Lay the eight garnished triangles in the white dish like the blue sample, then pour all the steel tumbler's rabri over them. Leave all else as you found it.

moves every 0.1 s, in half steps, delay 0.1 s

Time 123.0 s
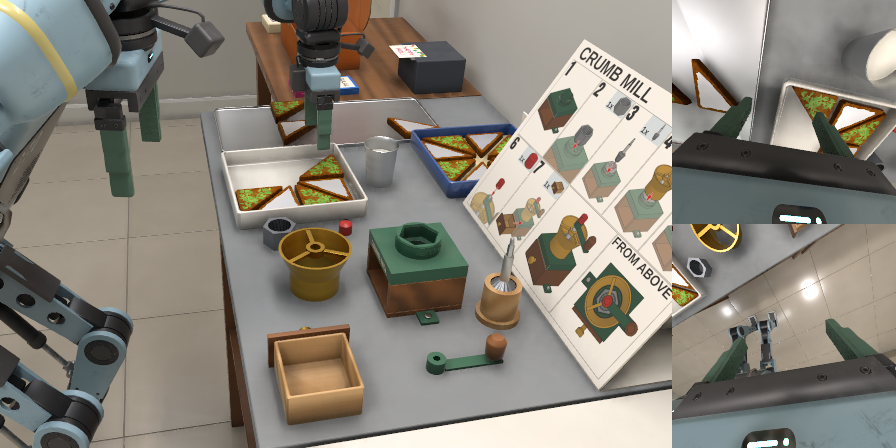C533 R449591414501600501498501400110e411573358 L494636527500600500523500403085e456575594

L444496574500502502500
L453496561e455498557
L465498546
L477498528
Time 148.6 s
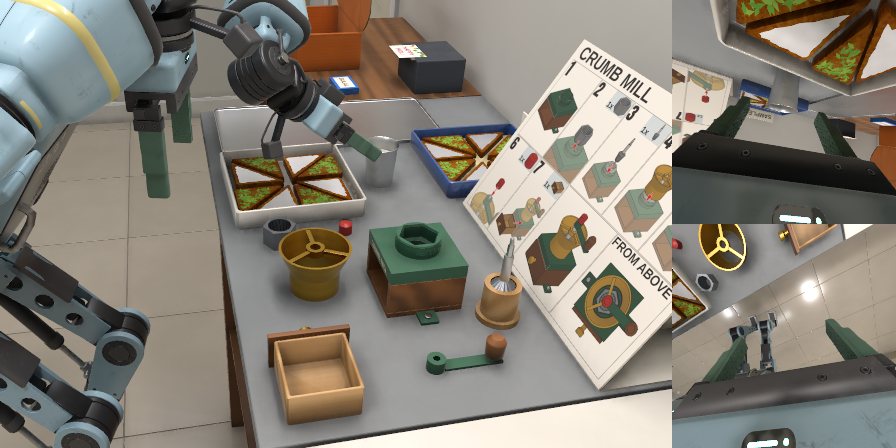C533 R458591414501600501498501400110e420573358 L514630504567565537452500588090e468562554

L548544525
L544542525
L536534520
L527526515
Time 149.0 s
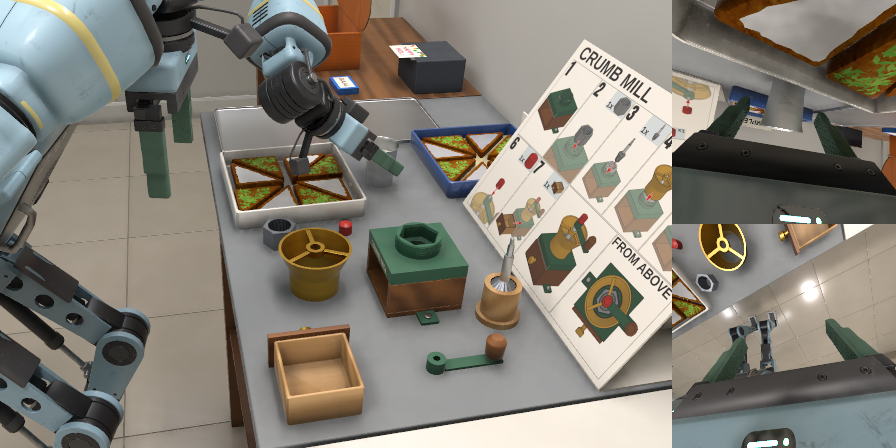C533 R458591414501600501498501400110e420573358 L523639510566565537452500588090e471568557

L517516510500502500460
L510510505500502500460
L506504503500500500460
L502500500500500500460
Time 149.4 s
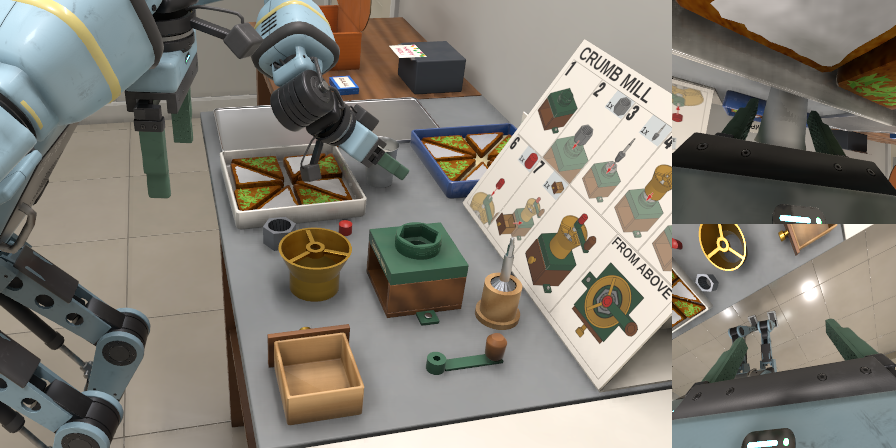C533 R458591414501600501498501400110e420573358 L527642511567565536452500588062e472571558

L500500500500500500460
L500500500500500500490
L500500500500500500490
L500500500500500500490
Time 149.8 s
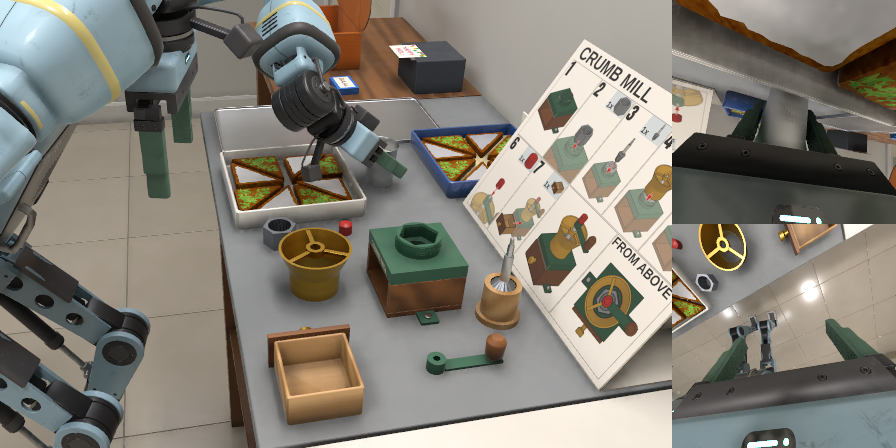C533 R458591414501600501498501400110e420573358 L527642512567565536452500588055e472571558

hold
hold
hold
L500490500
